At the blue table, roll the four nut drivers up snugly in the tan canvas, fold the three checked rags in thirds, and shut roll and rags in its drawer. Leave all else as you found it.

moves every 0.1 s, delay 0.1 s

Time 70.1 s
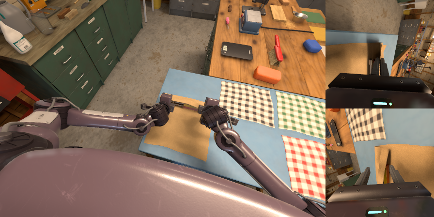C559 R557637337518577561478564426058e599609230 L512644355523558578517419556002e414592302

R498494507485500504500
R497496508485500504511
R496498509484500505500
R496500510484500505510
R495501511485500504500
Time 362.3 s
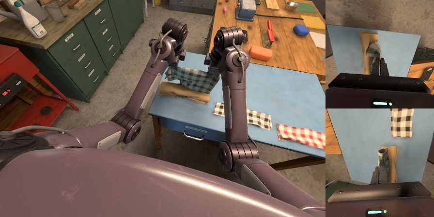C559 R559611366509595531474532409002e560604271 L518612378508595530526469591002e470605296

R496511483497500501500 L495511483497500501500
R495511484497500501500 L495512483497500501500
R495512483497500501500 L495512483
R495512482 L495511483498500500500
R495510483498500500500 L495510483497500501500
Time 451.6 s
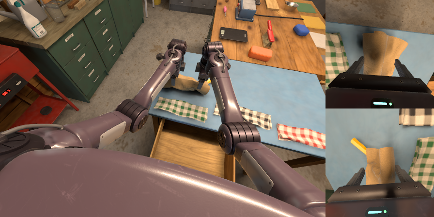C559 R558638381504599515473516405090e558593281 L522641391504599516527484595090e476596303

R531497494 L472495506
R533500493 L470499507
R533502493 L469501507
R533503493 L470500506
R534503493 L469500506
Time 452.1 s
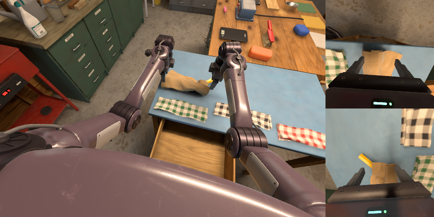C559 R572636378503599517473517405090e564595279 L508639395504599517527483595090e470599303

R532502494 L471500506
R519500496 L483500504
L495499500
hold
hold
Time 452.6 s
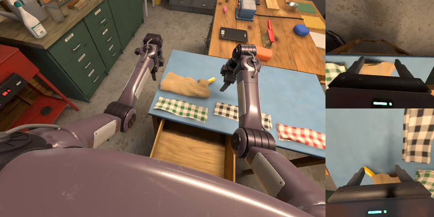C559 R587637376503599517473517405090e569596278 L495639399504599517527483595090e466600303

hold
hold
R500500499
R499500500 L500499500
hold
hold
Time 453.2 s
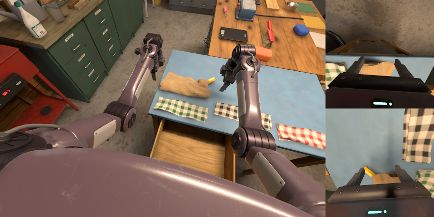C559 R587638377503599517473517405090e569595278 L495639399503599517527483595090e466599304

L500499498
hold
R493499492500500500492 L503499491500500500492
R482499483499500500500 L508498478499500500500
R473499476498500500483 L510498468498500500483
R471499474497500500500 L511498466497500500500
R472499475497500500483 L512498467497501500481
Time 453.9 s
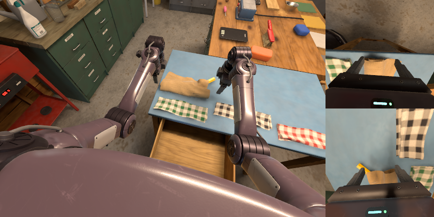C559 R579638370503599515473515405081e566601273 L498639391503599515527484595083e465604298

R472500476497500501500 L512498468497501500500
R472501476497500501491 L512499468497500501492
R472500476497501500500 L511499468497500501500
R472500475497501500491 L511499468497500500490
R473502474497500501500 L510501468497500500500e497507489
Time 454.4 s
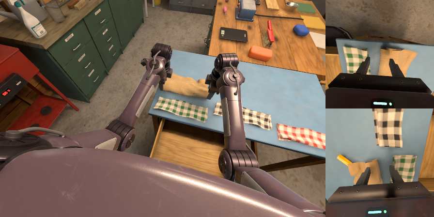C559 R564638358503599510472510404055e560608265 L505638373503599510528490596056e464610290

R476506476497499501500 L508504470497500501500
R481509479497500501500 L506508474497500501500
R485512481496500501500 L504511477496500501500
R488514482496500501500 L502514479496500501500
R491516484497500501500 L501516482497500501500
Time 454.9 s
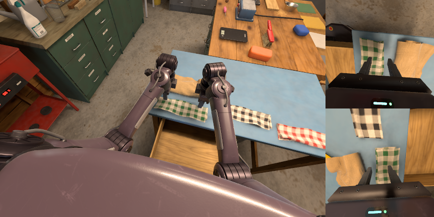C559 R552642346502600504472504404046e556613257 L509642358501600504527496596046e462614283

R494516488498500501500 L500516487498500500500
R496515493 L500515492
R498514497499500500500 L500514497499501500500
R500511499 L500510499
L500505500
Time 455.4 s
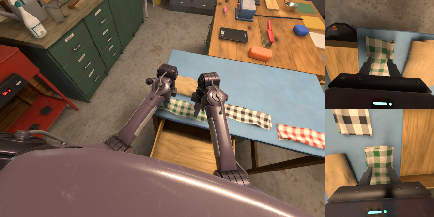C559 R548651341501600500472500404046e555615252 L509651353501600500528500596046e462616278

R500500499
hold
hold
R500502499 L500502499
R500506500500500500497 L500505500500500500497
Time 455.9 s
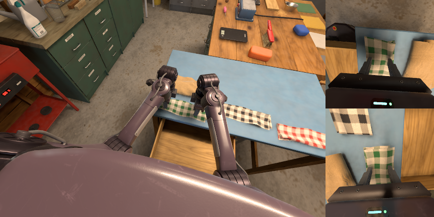C559 R548652341501600500472500404046e555615252 L509652353501600500528500596046e462616278

R501507500 L500506500
R501506500 L500506500
R500503499500500500497 L500504499
hold
hold
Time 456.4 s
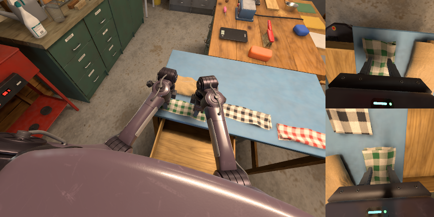C559 R549655341500600500472500404043e555615252 L509655353501600500528500596043e462617277

hold
R500500499
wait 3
R500500499 L500500499
R500501499 L500502499
R500503499 L500503499
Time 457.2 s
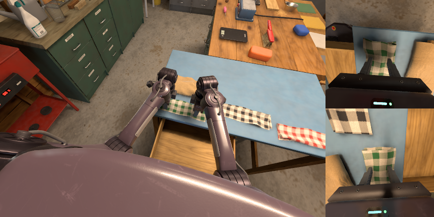C559 R549655341500600500472500404043e555615252 L509656353501600500528500596043e462617277

R500503499 L500503499
R500503499 L500504499
R500504499
R500504499500500500494 L499503499500500500495
hold
L500503499500500500495
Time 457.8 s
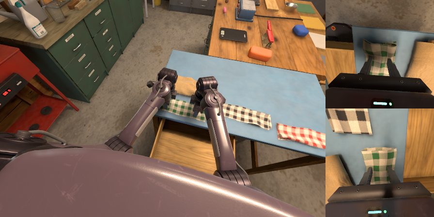C558 R549656342501600500472501404043e556616253 L510656354501600500528500596043e462617278

L500504499
R500503499
hold
R500503499500500500495 L499503499500500500494
hold
hold
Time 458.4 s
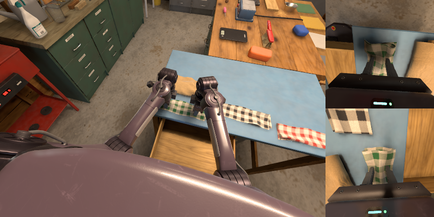C558 R549656342501600501472501404033e556616253 L510656354501600500528500596033e462617278

hold
R500503498499500500495 L500503499500500500495
hold
hold
R500504499
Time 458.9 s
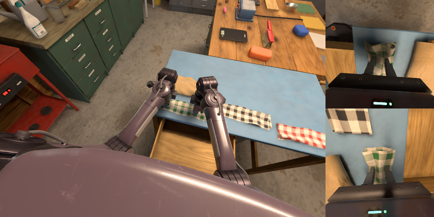C558 R549656342501600500472500404028e556616253 L510656354501600500528500596028e462617278

R500504499500500500495 L499503499500500500495
hold
R500503498 L500504500
hold
R500504499499500500495 L499503499500499500495
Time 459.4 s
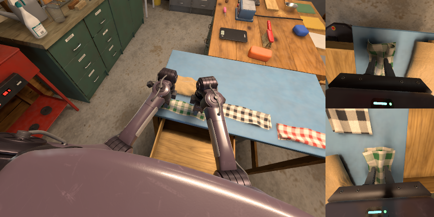C558 R549656342501600501472501404024e556616253 L510656354501600500528500596023e462617278

hold
hold
hold
R500503498500500500494 L500504500500500500495
hold
hold
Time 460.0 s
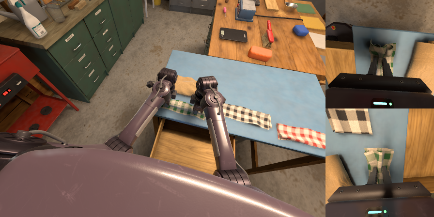C558 R549656342501600500472500404014e555615253 L510656354501600500527500596014e462617278

hold
R500504499500500500496 L499503499500500500495
hold
L500504499
hold
R500503498499500500495 L499504499500501500496
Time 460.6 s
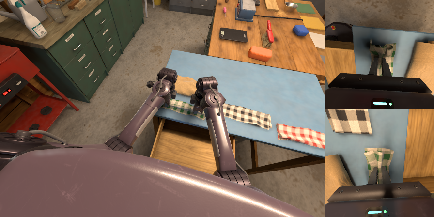C558 R549656342500600501472501404012e555616253 L510656354501600500527500596011e462617278

hold
R500504499
R500504499500500500500
R500504499500500500495 L500504499500499501495
R501503499
L499504499500500500500
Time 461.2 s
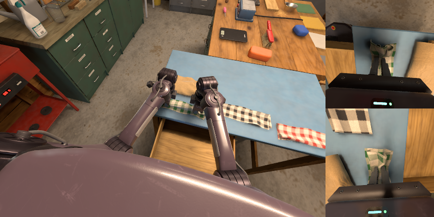C558 R549656342500600501472501404009e555616253 L510656354501600500528500596008e462617278

R500504498
hold
hold
hold
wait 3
R501498498 L500499499501500500500
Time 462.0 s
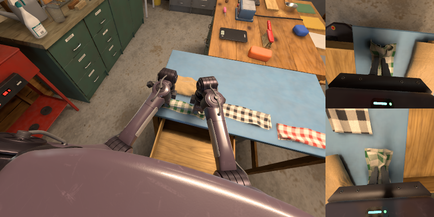C558 R549656342500600501472501404008e555616253 L510656354501600500528499596008e462617278

R501493497500500499500 L500494498
R500489497501500499500 L499490497501500500500
R500487496502500500500 L499487496502500500500
R500487496502500500500 L500486496
R501487497 L500487497501500500500
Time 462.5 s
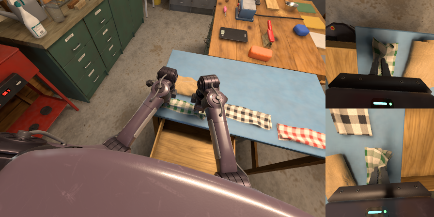C559 R549651340501600502472502404008e555616251 L509651352501600503528497596008e461617277

R501487498501500499500 L500488498502500500500
R501489498 L500489499
R500493498501500500500 L500493499
hold
hold
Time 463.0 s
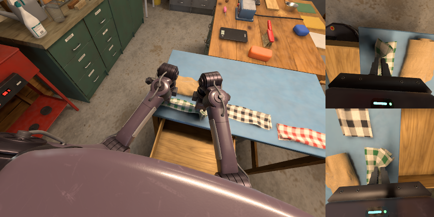C559 R549646340501600504472504404008e556616250 L510646352501600505528495596008e460617278

hold
hold
hold
R501500500
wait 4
R500492494502500499500 L500492494502501499500
R500484490504500499500 L500484489504501499500
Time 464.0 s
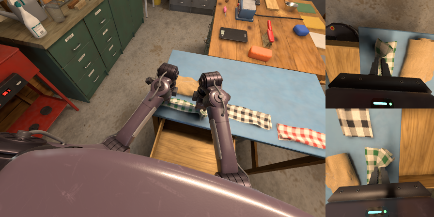C559 R549646340501600504472504404008e556616251 L510646352501600505528495596008e460617278

R500481488504500499500 L499481487505500499500
R500482488504500499500 L500482487505500498500
R502484487505500498500 L501485487504500499500
R504486486505500498500 L503486485504500499500
R506488482504500499500 L506487481504500499500
